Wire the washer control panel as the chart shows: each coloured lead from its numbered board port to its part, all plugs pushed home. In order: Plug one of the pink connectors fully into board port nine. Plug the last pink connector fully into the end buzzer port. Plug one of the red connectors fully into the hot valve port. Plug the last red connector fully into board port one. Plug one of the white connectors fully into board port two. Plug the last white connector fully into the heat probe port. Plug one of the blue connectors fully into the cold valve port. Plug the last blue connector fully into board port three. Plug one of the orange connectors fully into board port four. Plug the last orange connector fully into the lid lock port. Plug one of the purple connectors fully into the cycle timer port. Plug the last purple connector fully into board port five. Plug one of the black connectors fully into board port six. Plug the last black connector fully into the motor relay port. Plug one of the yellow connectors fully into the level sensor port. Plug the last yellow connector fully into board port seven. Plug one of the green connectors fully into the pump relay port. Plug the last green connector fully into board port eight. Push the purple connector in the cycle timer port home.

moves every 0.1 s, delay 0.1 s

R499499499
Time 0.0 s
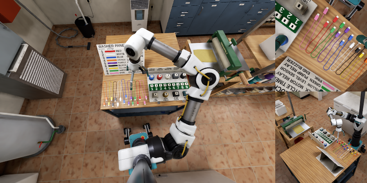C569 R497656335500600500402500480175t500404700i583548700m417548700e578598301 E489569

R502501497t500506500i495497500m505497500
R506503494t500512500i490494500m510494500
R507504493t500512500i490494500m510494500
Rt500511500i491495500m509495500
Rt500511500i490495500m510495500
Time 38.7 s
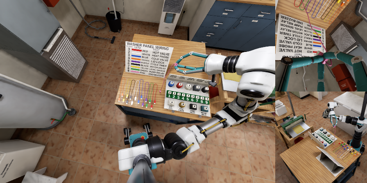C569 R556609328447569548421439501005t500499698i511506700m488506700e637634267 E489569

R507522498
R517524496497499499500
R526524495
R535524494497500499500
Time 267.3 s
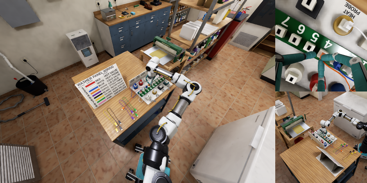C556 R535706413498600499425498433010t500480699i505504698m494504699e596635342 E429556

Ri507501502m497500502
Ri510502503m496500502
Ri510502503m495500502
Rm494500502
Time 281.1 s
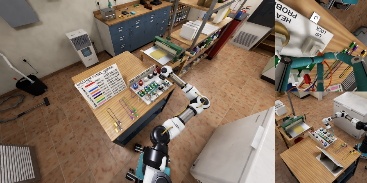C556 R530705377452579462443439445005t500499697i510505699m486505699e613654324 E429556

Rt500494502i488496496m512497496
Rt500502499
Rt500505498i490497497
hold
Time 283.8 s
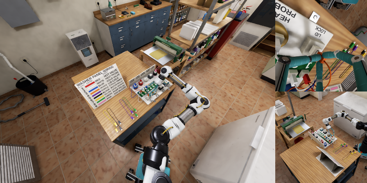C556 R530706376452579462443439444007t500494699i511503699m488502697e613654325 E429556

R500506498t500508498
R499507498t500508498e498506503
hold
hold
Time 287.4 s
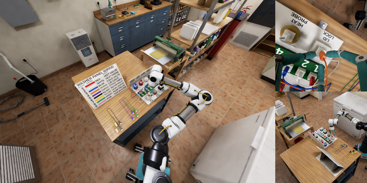C556 R530701376494600495426492434028t500480699i518510700m482510699e611641327 E429556

hold
R501499499
hold
hold
hold
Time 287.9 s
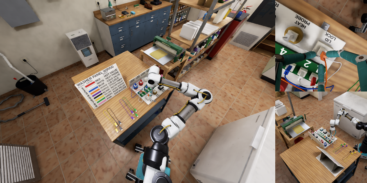C556 R530701376499600499425498434028t500480699i518510700m482510699e609638328 E429556

Ri496498501m504498501
hold
Ri495498501m504497501
Ri494497499m506497500
Ri494497499m506496499
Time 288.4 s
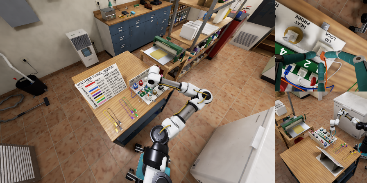C556 R530701376498600499425498434022t500480699i514508701m486508700e609638328 E429556

Rm505497499
hold
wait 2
R500500497
R499501496
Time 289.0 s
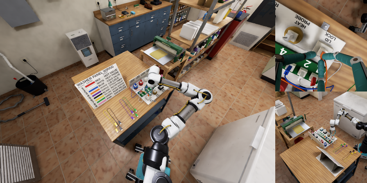C556 R530701376498600499425498434013t500480699i508505700m492504700e609638328 E429556

R499503496
R500505498
R501507500
R502509501
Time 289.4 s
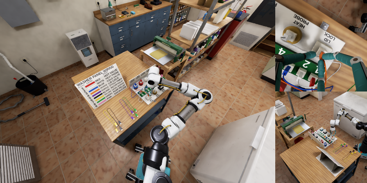C556 R530702376498600499425498434013t500480699i508505700m492504699e610638328 E429556

R502512501i500500501m499501501
R502515501m498503502
R501515501i500501502m498504502
Rm498505502
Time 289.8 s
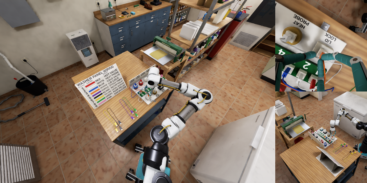C556 R530704377498600499425498434010t500480699i506503698m494503698e609639328 E429556

R501506500
R500501499m499504502
R500500499
Ri504501502m498501502
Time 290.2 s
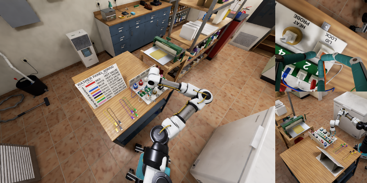C556 R531704378498600499425498434009t500480699i505503698m494504698e610639329 E429556

Ri506502503m498500502
Ri507502503m498499502
Ri508502503m497498502
Ri508502503m496498502
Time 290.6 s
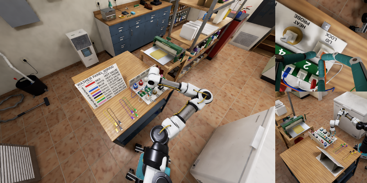C556 R530703377498600499425498434010t500480699i506504699m494504699e610638328 E429556

R501496498i512507500m486507500
R501486499t500495500i519512500m479512500e498502504
R496473495500501500500t500492500i522514499m476515499e496501506
R487458487499503501500i509506500m490507500e492496509
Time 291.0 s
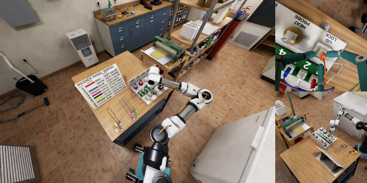C556 R530702377498600499425498434035t500477700i521512699m479512699e609638328 E429556

R476453475497507502500i500501500m499500500e488482509
R463453463495513503500i496498501m504497501e484478512
R453463454491520503500m503498500
R446476448486527503500i499499500
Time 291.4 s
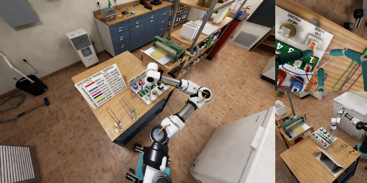C556 R522688369496600496420495441046t500472700i525515700m474515700e606635330 E429556

R442490446481532501500m501500500
R441499445478536497500
R441504445477537492500
R441506446477537486500e446508544
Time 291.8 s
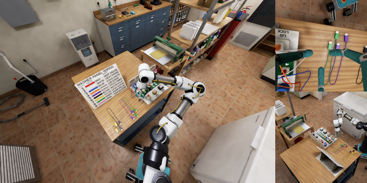C556 R504685351492598480405487473044t500472700i524514699m475514700e598631338 E429556

R441507447478535480500
R441507448479533475500
R443507450483531472500
R446507452487528469500e399580544
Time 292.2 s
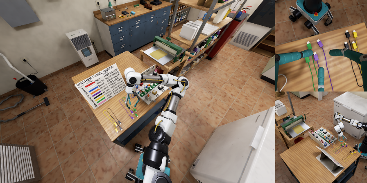C556 R486687333502591459401507512044t500472700i524514699m475514700e578635353 E429556

R449506454491525467500e394583531
R451506456494522466500e394569517
R452505457498519466500e403540506
R454504457502517465500e411512499
